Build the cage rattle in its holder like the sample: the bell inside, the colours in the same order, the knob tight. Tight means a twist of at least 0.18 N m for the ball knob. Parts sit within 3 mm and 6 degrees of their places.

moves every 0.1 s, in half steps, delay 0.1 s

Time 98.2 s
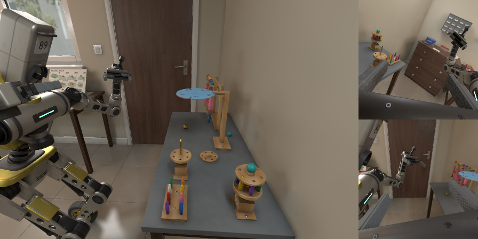C525 R406530363516507598595471487110e377594296 L422544463533512406408481465110e383605521

hold
B504500500
B515500500
B529500500
B542500501
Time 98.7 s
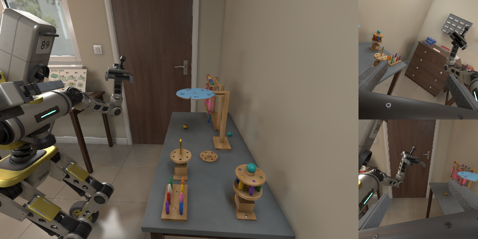C525 R408529363516507598595471487110e379594296 L424543463533512406408481465110e385605521

B552500501
B558500501
B559500501
B557500501
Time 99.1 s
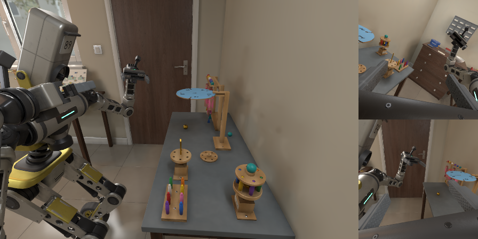C525 R430530361516507598595471487110e401594294 L446544461533512407408481465110e406605519

B550500500
B540500500
B527500500
B513500500
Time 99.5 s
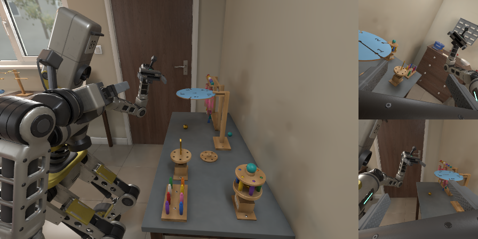C525 R454530359516507599595471487110e423594292 L470544459533513407408481465110e428605517

hold
hold
hold
hold
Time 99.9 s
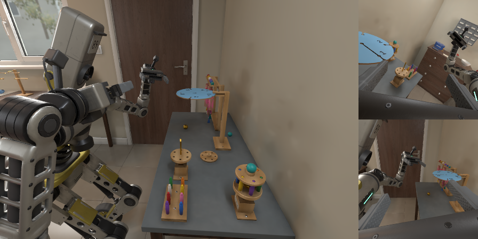C525 R455530359516507599595471487110e427594292 L471544459533512407408481465110e431605517

hold
R517508507497508505460 L502500475506492506460
R536516512494516513460 L506500451509482511460
R545520516491522518460 L508502438513476516460
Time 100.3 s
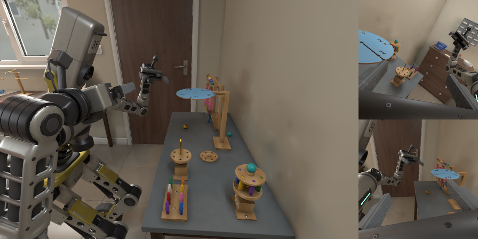C525 R458531360519509598595474484090e426594292 L471544455537516408411479460096e431604518

R551524517489526519460 L511508437514474519470
R553526514489528519460 L514516447516472520500
R551528510489528519485 L516524458516472520500e493412532
R548528508488528521500 L520530470516472520500
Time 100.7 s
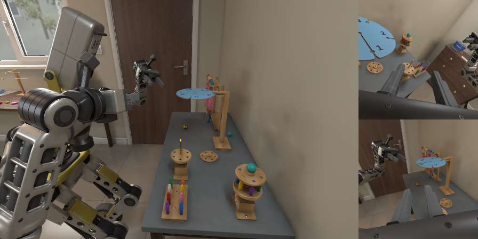C525 R469536363535521591593486467021e424588288 L474546443550532420424473441050e429588527

R546528507488528521500 L524536482514470519500
R544530503489528519500 L525542495514470519500
R539532502489528519500 L527548503516472520500
R534532499489528519500 L529556514516472520500
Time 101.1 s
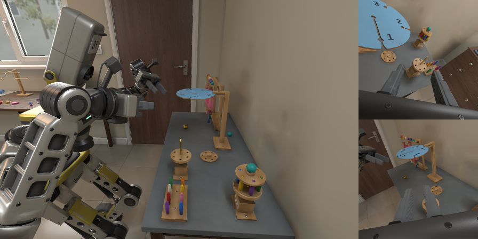C525 R479543364549534580586496449021e424582287 L479555440560548437443471423050e432576528

R533530498489528519500 L531562526516472520500
R529530496489528519500 L532566535516472520500
R528532494488528521500 L534568542517472518500
R523532491488528521500 L535574552517472518500
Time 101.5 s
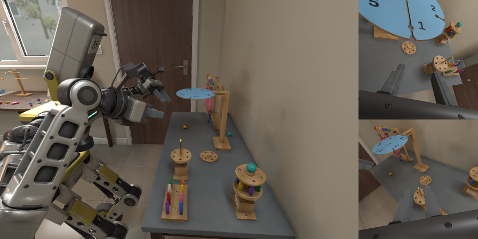C525 R486550364558549565573504432021e427577287 L486569446563564456465474410050e436575526

R520530492489526519500 L537578560516472520500
R516530491489526519500 L537580568516474520500
R512530489488528521500 L537580570515474517500
R508528488488528521500 L537580575513476516500
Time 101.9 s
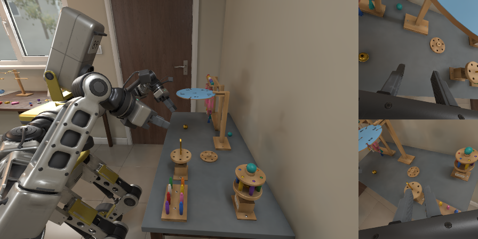C525 R490556362561563548557508418021e431573289 L494586459560577477487481403050e433577528

R503528488489526519500 L537578575513476516500
R501526488489526519500 L534576575513478516500
R499524487488528521500 L534576575512480515500
R495522489488528521500e519474515 L534574578511480512500
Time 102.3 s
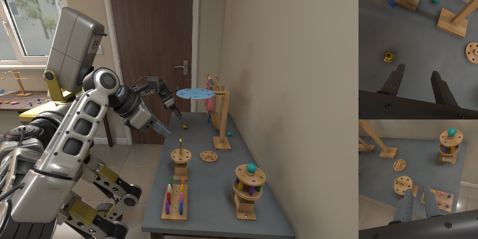C525 R490562359559575530537508408021e436569292 L502603475552585495506490401050e429579529

R491522489488526521500e511466509 L532572574511482512500
R486520488488526521500e506460506 L526560563509484511500
R486518488489526519500e504460508 L521546548507488507500
R484514492491524518500e503462507 L511524527505494503500
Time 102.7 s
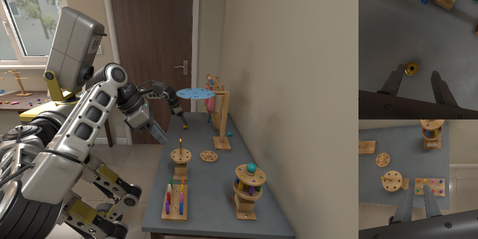C525 R488567356550586512517504401021e439562294 L509617491544590508519499402050e428581529

R486512493493520514500e503468509 L504506508502498501500
R491506496494512508500e503480507 L500498500
hold
hold
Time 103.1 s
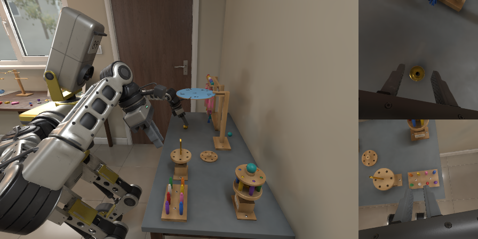C525 R486569355543590501504499400021e439555296 L510619493543590509521500402050e428582529

hold
L500514500
L501530498
L501538498
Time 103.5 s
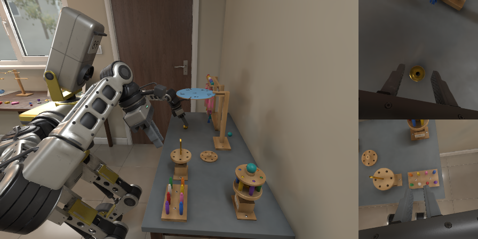C525 R486569355543590501504500400021e439555296 L510621493543590510521500402050e428582529

L499534497
L498520499
hold
hold
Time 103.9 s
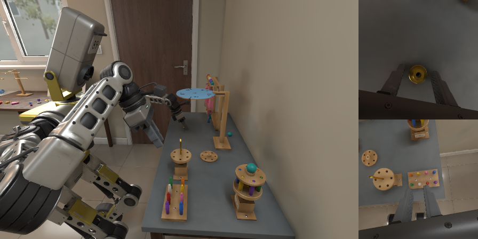C525 R486569355544590502504500400021e439555296 L510627492543590509521500402050e427584529

L500500500500500500476
hold
hold
hold
L500496500
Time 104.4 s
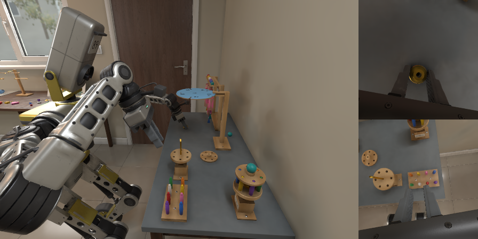C525 R486569355543590502504500400021e439555296 L510627492543590509521500402030e427584529

L497480498500500500495
L492456494
L482432488500502500500
L476416482500504500500
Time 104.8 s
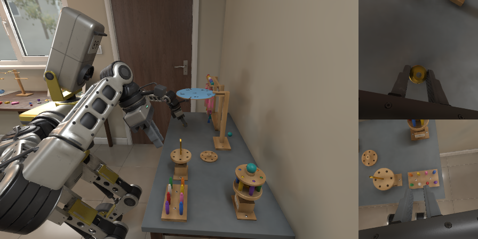C525 R486569355543590501504500400021e439555296 L508620491543590509521500402030e427583529

L472410470500506500500
L474412456500510500500
L476420443500514500500
L478428432499514502500
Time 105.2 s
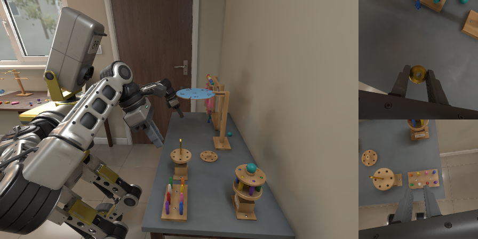C525 R486569355543590501504500400021e439555296 L502601484544590507515500401030e430579528

L481434425499516502500e560484468
L482442418500518500500e557464468
L484448412500518500500e555452467
L484454408500518500500e554444462
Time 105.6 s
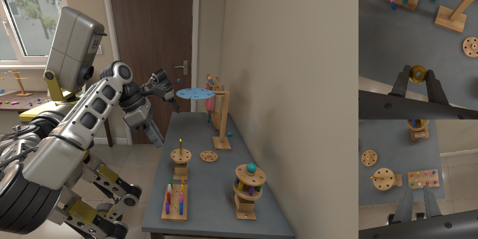C525 R486569355544590501504499400021e439555296 L498587467544590501502500400030e443576522

Re498496499 L487458405500518500500e549440458
L489464404500520500500e546440456
L491470402499520502500e540434450
L492474401497518501500e538438443
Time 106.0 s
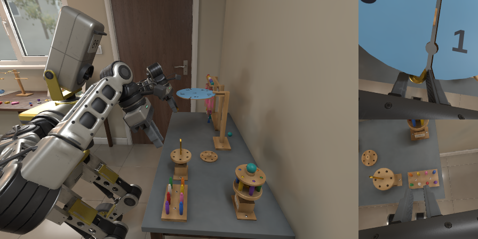C525 R486569355543590501504499400021e439555296 L495580449544590496490501400030e454563513

L496478398498518499500e537448438
L497482397498518499500e535454432
L498486398498516499500
L501492397500514500500
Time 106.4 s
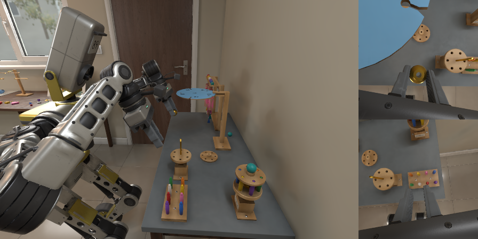C525 R486569355543590501504500400021e439555296 L494574424543590489475500403030e462551499

L506500398500512500500
L512506400498510499500
L518516404498508499500
L525526411
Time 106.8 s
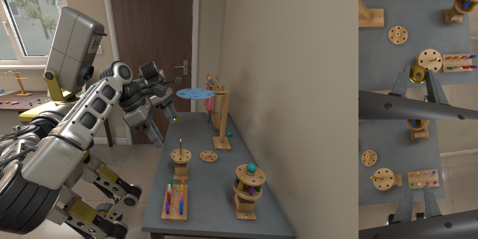C525 R486569355544590501504499400021e439555296 L496575401542590486467500405030e469547480

L530532436
L530532465
L519520489
L507508497
